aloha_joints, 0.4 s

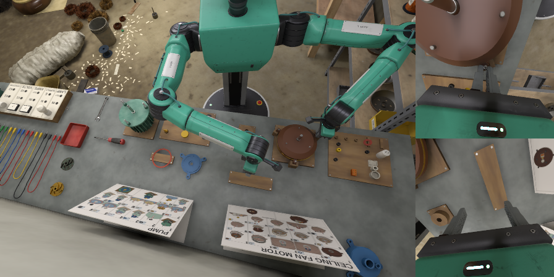R joints 101 8 -103 76 -77 81 -2, 632 46 934, 0 0 -100, 93 -36 0, 80. L joints 104 74 -115 121 -93 77 -57, 462 382 853, 0 0 -100, -97 24 0, 7. Torso joints 563. Base. Camera 864 -38 1810, -38 -11 -92, -2 99 -12
[1.809, 1.292, -2.014, 2.115, -1.626, 1.353, -1.002, 0.07, 1.762, 0.135, -1.798, 1.332, -1.340, 1.418, -0.043, 0.73, 0.563, 0.000, 0.000, 0.000]

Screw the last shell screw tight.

[1.808, 1.289, -2.015, 2.116, -1.633, 1.355, -0.996, 0.20, 1.762, 0.135, -1.798, 1.333, -1.340, 1.418, -0.043, 0.73, 0.563, 0.000, 0.000, 0.000]
